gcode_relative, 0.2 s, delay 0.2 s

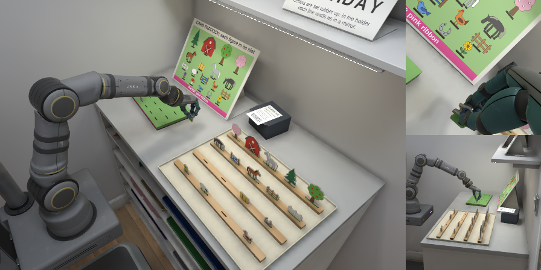R 567 76 87, 9 0 -100, 99 -6 9, 0, tips 12 34 104, 17 45 105, 3 46 105. Base. Camera 110 -638 769, 43 59 -68, 80 -59 -1

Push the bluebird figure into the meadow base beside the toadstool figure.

G91 G1 X-11.8 Y45.1 Z-5.2 A0.1 B-0.1 C-0.6 S0.0
